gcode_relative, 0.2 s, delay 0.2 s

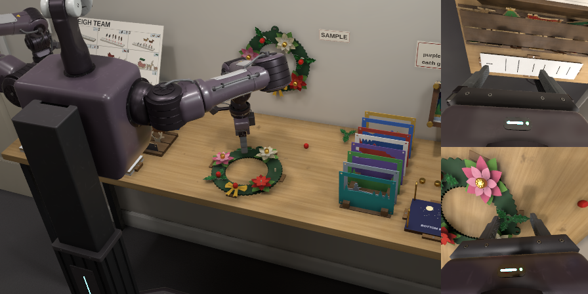R 482 -230 37, 0 0 -100, 90 44 0, 67. L 373 423 209, 0 0 -100, 0 -100 0, 110. Base. Camera -967 -913 1242, 70 38 -60, 39 -91 -11

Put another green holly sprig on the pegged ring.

T1 G91 G1 X0.1 Y0.0 Z-3.1 A0.0 B0.0 C0.0 S66.9
